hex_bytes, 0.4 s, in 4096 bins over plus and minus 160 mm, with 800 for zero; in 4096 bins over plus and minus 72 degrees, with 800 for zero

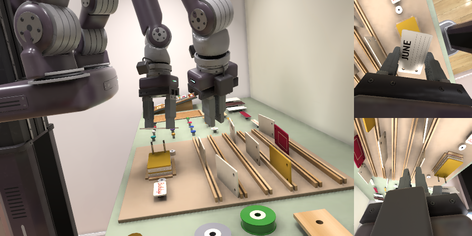R 65 155 601, -2 94 33, -88 14 -45, 14. L -68 177 685, -10 96 -27, -87 5 49, 55. Base. Camera 292, -3 23 97, 99 12 0

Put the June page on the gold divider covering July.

98C7DE7DA7D08AD9B6D8B8C17C88747E572A656749800800800
